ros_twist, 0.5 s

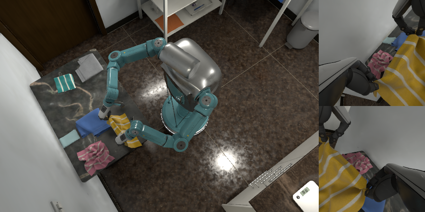R 636 -113 909, 3 1 -100, 99 17 3, 1, tips 15 35 124, 21 51 125, 3 51 125. L 636 89 909, 3 0 -100, -98 18 -3, 0, tips 15 -37 124, 21 -50 125, 4 -49 124. Base. Camera 620 533 2409, -19 -31 -93, -81 59 -3

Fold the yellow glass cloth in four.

right_twist: {linear: {x: -0.010, y: -0.056, z: 0.148}, angular: {x: 0.02, y: -0.06, z: 0.00}}
right_gripper: {position: 0.000}
right_thumb: {thumb_x: 0.000, thumb_y: 0.000, thumb_z: 0.000}
right_index: {index_x: 0.000, index_y: 0.000, index_z: 0.000}
right_middle: {middle_x: 0.000, middle_y: 0.000, middle_z: 0.000}
left_twist: {linear: {x: -0.012, y: -0.035, z: 0.148}, angular: {x: -0.01, y: -0.07, z: 0.00}}
left_gripper: {position: 0.000}
left_thumb: {thumb_x: 0.000, thumb_y: 0.000, thumb_z: 0.000}
left_index: {index_x: 0.000, index_y: 0.000, index_z: 0.000}
left_middle: {middle_x: 0.000, middle_y: 0.000, middle_z: 0.000}
cmd_vel: {linear: {x: 0.000, y: 0.000}, angular: {z: 0.000}}
